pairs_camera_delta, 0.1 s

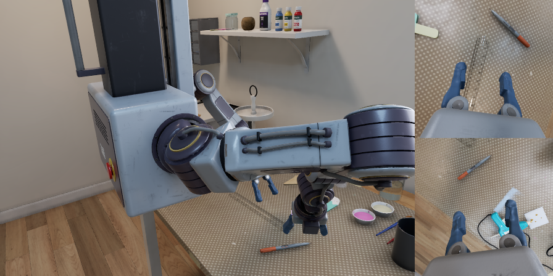R 237 220 772, 11 68 73, 99 0 -15, 72. L 206 196 1105, 35 93 -11, -82 25 -52, 60. Base. Camera 694, -5 -93 -36

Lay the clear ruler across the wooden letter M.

R: position x=-1 y=+0 z=+1 | L: position x=+2 y=+7 z=+0 | base forward=-1 left=+1 turn_left=+0.0
